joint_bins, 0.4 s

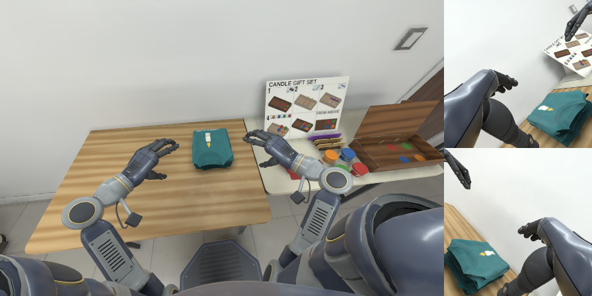R joints 62 -8 -25 127 73 -84 -58, 406 -167 1008, 54 44 -71, 56 44 70, 96, tips 15 -12 123, 21 105 125, 4 106 126, -13 107 122, -28 103 103. L joints 64 -14 -35 130 65 -80 -58, 407 126 1010, 54 -44 -72, -56 45 -70, 96, tips 15 12 123, 21 -104 125, 4 -106 125, -13 -107 121, -27 -101 104. Torso joints 585. Base. Head -8 52. Camera 106 -10 1439, 61 -8 -79, -14 -99 0

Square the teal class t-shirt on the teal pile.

done
